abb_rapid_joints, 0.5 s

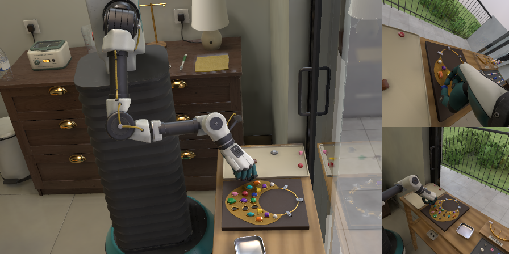R joints -16 31 102 -3 -65 64, 347 -456 35, 0 1 -100, 66 -76 -1, 2, tips 18 34 106, 18 58 108, 7 44 64, -10 41 58, -21 41 52. Torso joints 444. Base. Camera 147 -1714 1086, 3 84 -54, 99 -10 -10
MoveAbsJ [-15.9,30.7,102.0,-3.2,-65.2,64.2], vmax, fine, tool0;
g_MoveTo 2.0;
Set_thumb [17.8,34.1,106.3];
Set_index [18.3,57.7,108.2];
Set_middle [6.7,44.5,64.3];
Set_ring [-9.7,41.4,57.6];
Set_little [-21.5,40.8,52.2];
Set_torso [443.5];
Set_base [0.0,0.0,0.0];

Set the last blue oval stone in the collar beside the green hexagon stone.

MoveAbsJ [-0.2,29.9,83.8,-7.3,-83.8,90.5], vmax, fine, tool0;
g_MoveTo 0.0;
Set_thumb [17.6,37.4,104.9];
Set_index [18.8,53.7,106.2];
Set_middle [6.7,44.6,64.3];
Set_ring [-9.8,40.9,58.2];
Set_little [-21.2,40.8,52.1];
Set_base [-0.1,-0.1,0.0];
